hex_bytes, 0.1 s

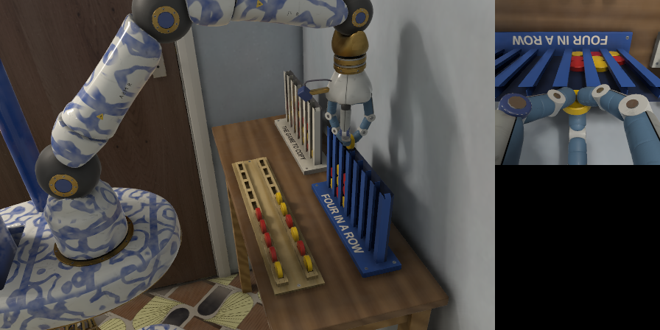R 166 462 786, 1 100 0, 32 0 95, 8, tips 0 -11 145, 9 4 144, -13 7 146. Base. Camera 1425, -5 54 84, 100 9 0

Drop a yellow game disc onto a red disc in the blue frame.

809807810800800800FFF80080080081A7F88037E5800804800800800
